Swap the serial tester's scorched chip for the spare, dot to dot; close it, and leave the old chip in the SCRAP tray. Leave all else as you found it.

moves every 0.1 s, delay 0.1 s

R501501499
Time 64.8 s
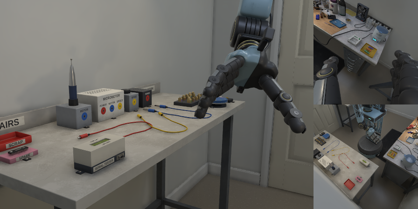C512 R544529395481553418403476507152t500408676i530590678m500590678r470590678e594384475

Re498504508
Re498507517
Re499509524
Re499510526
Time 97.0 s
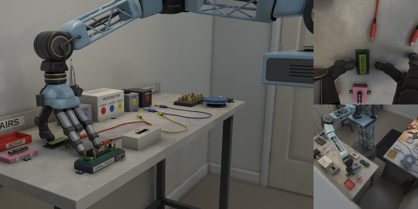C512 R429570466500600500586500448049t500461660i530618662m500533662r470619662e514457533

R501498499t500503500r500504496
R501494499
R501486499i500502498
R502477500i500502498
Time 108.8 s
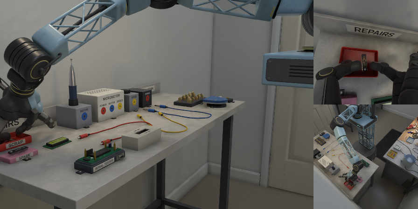C512 R395565468461582541552483584021t500477658i530621660m500521660r470617663e505454502

R502473499499502500500i500502498
R503465497497504501500r500503497
R504467494494508502500i500503497r500504496
R506476491490512503500
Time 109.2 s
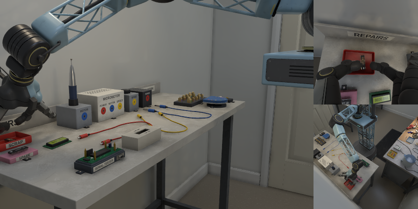C512 R395556468461583541554485583021t500477658i530622659m500521660r470622660e506448503

R507486490488515504500
R507489490488515504500i500504496r500503497
R508492490488515503500
R507494489488516502500
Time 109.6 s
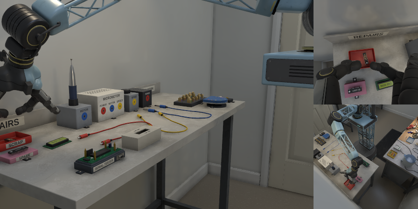C512 R397548464464586535570500572021t500477658i530622659m500521660r470622660e508444506

R507496490489516502500
R507497490489516502500
R508497490489516501500r500503497
R507498490489517500500
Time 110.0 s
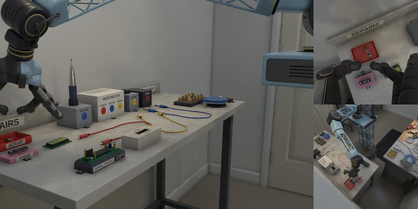C512 R400546460468590528584513553021t500477658i530622659m500521660r470621660e509443508

R507499490490517500500
R507500490490516500500r500503497
R507500490490516499500
R507500490491517498500r500503497
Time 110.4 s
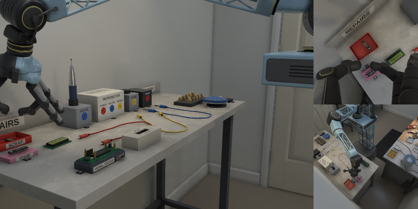C512 R403545455474594522594520529021t500477658i530622659m500521660r470620661e509444509

R507502489491517498500r500503497
R507503489491517498500r500503497
R507503490492518497500r500503497
R507503490492518496500r500503497
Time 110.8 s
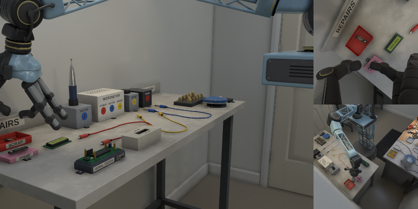C512 R405546451481597514598519502021t500477658i530622659m500521660r470618663e508446509

R507506489493517495500
R507507490493517495500r500505496
R506508490493518495500r500506495
R506510491494518495500
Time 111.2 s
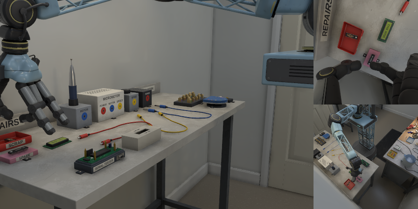C512 R408548447490599508596512475021t500477658i530622659m500521660r470616665e507450507

R506514492495516495500r500505496
R506516492496514495500r500505496
R505516494497509497500r500505496
R503515496498505498500r500503497
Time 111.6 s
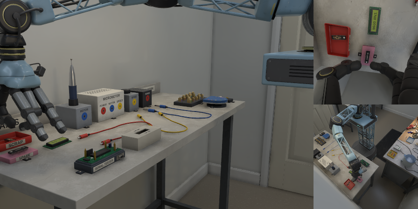C512 R410553443498600502588502453021t500477658i530622659m500521660r470622660e505455506

R502509498
R501504499500501500500
hold
hold
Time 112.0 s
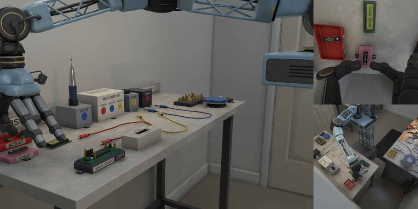C512 R411557442500600500586500448021t500477658i530622659m500521660r470624657e505458505

hold
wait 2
R502504500
R502509500
R501514500
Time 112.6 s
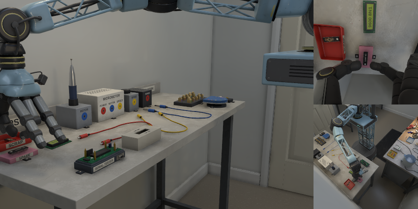C512 R411558442500600500586500448021t500477658i530622659m500521660r470625657e505458505

R501516500500499500500
R501515500
R501512500
R501509500
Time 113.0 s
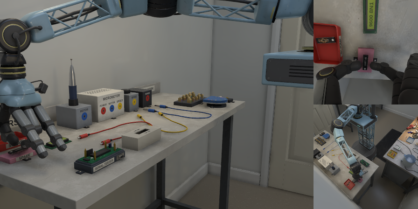C512 R411564442500600500586500449021t500477658i530622659m500521660r470625657e504461505

R501507500
R501504500
hold
hold
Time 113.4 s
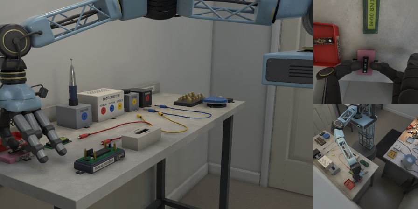C512 R411567442500600500586500449021t500477658i530622659m500521660r470625657e504463504

R501500500t500502500i500503497m500498500
Rt500505500m500495500
Rm500495500
Rt500504500i500503497m500495500
Rt500504500m500495500
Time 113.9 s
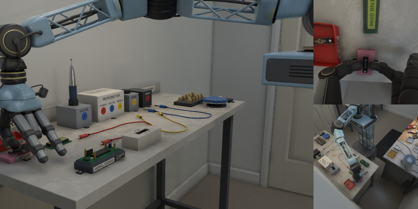C512 R411567443500600500586500449013t500481658i530621660m500517660r470625657e504463504

Rm500495500
Rt500504500m500495500
Rt500501499i500503497m500497498r500499501
Rt500503497i500500499m500493495r500493506
Rt500505495i500496503m500490493
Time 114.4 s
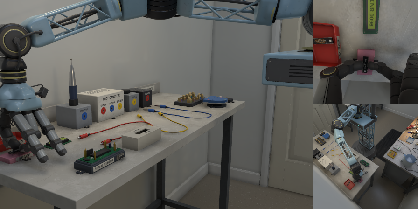C512 R411566442500600500586500449008t500482659i530621661m500514661r470624657e504463504

Rt500505496i500494505m500491494r500492506
Rt500507496i500495504m500490495r500492506
Ri500496503r500492506
Rr500492505
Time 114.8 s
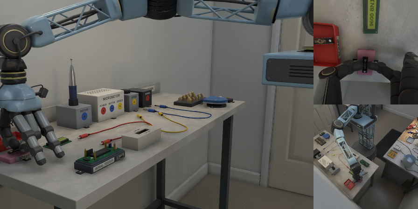C512 R411567442500600500586500449008t500482658i530612667m500513660r470615664e504463504

Ri500497502r500492505
Rr500492505
R501496500r500492505
R502491500i500499501r500492504
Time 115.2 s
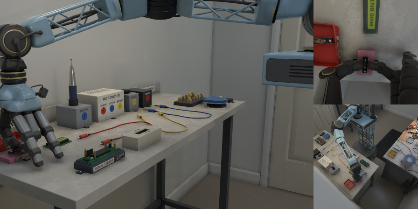C512 R411567442500600500586500449008t500482658i530609670m500513660r470606671e504463504

R502482500
R505475499r500496502
R516469497r500496502
R528466495e508476518
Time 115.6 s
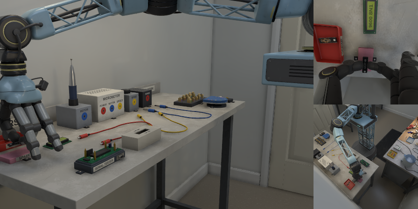C512 R411562443500600500586500449008t500482658i530607671m500513660r470598675e505459506

R540470494
R547478493
R552487492
R554492491
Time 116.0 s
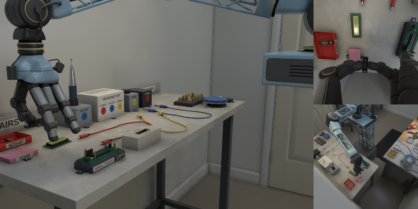C512 R426548440499600500586501449008t500482658i530606672m500514660r470595677e510446515

R554497491
R554502492
R554508492
R551513491e506496511
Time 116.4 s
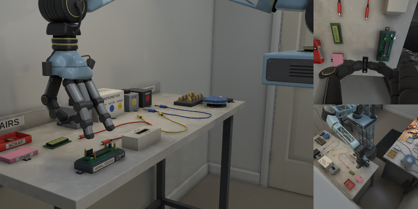C512 R447546437499600500586501449008t500482658i530606672m500514660r470595677e516435521

R541521493e501504508
R529526495e497511505
R516524497
R507518499
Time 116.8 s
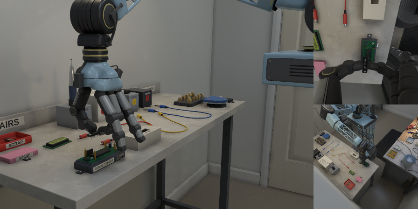C512 R464554434499600500586501449008t500482658i530606672m500514660r470595677e517433524

R501510500
hold
hold
hold
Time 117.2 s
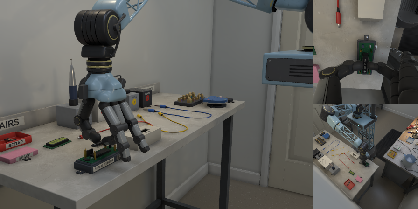C512 R466559434500600500586500449008t500482658i530606672m500514660r470595677e516436524

hold
R501500499
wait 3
R501505500500501500500
R501510499500501499500
R501511499500501499500
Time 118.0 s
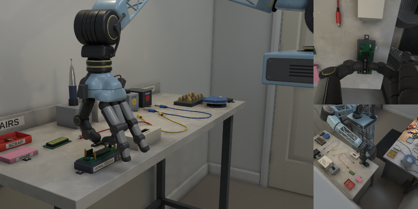C512 R466559434500600500586500449008t500482658i530606672m500514660r470595677e516436523

R501509499
R501507500
R501506500
R501504500
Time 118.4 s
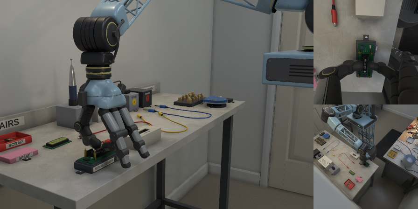C512 R466563434501600500585499448008t500482658i530606672m500514660r470595677e515438523

R501502499
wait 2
Rt500503498m500495497
Rt500499500i500501500m500499500
Rm500501500
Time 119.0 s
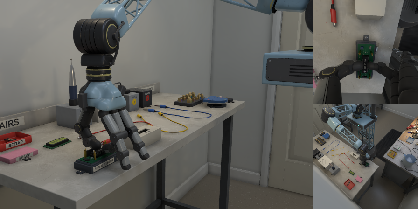C512 R466563434501600500585499448008t500482658i530606672m500514660r470595677e515439523

Rt500499500
Rt500498500i500500501m500502500
Rt500498500i500498502m500502500
Rt500497500i500499501m500503500
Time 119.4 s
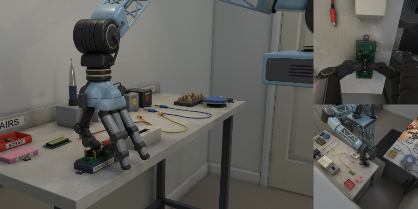C512 R466564434501600500585499448011t500480658i530607671m500515660r470595677e514439523

Rt500499500i500508495m500504500r500515492
Ri500515489m500503500r500522487
Rr500522486
R501498500i500508494r500515489
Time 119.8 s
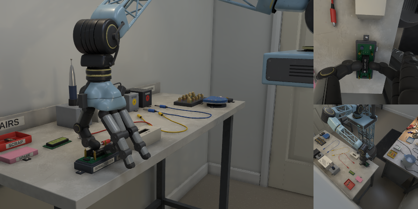C512 R466564434501600500585499448016t500479658i530610669m500518660r470607670e514439523

R500493500500500501500i500505496r500510492
R496492502i500505496
R491495505500500501500i500505496r500504497
R489502506i500505496
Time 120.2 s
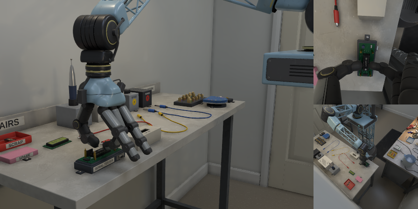C512 R465561434500600500585500448016t500479658i530617664m500519660r470623659e515437523

R493507504i500505495
R498510502i500505496
R500510500
R500512500
